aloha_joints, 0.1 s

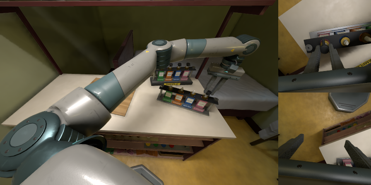R joints 118 58 -92 127 -65 98 -109, 438 -284 258, 0 0 -100, 0 100 0, 128. L joints 97 -1 -88 59 -85 95 -110, 691 -78 168, 0 1 -100, -16 99 1, 26. Torso joints 685. Base. Head 34 44. Camera 123 44 554, 59 40 -70, 56 -83 0
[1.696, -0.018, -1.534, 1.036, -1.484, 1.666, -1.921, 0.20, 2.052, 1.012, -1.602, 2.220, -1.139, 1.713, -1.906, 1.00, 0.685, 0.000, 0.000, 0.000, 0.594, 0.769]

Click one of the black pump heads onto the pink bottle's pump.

[1.684, -0.016, -1.540, 1.040, -1.491, 1.656, -1.919, 0.00, 2.052, 1.011, -1.602, 2.218, -1.139, 1.713, -1.907, 1.00, 0.685, 0.000, 0.000, 0.000, 0.593, 0.769]
